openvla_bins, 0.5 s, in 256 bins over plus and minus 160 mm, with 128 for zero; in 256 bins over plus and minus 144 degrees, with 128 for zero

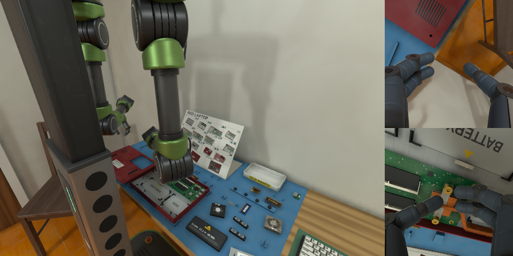R -122 251 928, 0 91 41, -96 -11 26, 14, tips 0 -16 130, 12 15 131, -12 15 130. L -486 35 1246, 0 91 41, -98 -8 19, 42, tips 0 30 146, 12 -29 146, -12 -29 147. Base. Camera 652, 0 -91 -41

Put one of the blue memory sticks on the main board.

153 118 105 129 130 130 28 128 128 128 128 128 128 128 128 128 169 137 141 128 134 131 121 128 134 128 128 122 128 128 122 128 128 128 128
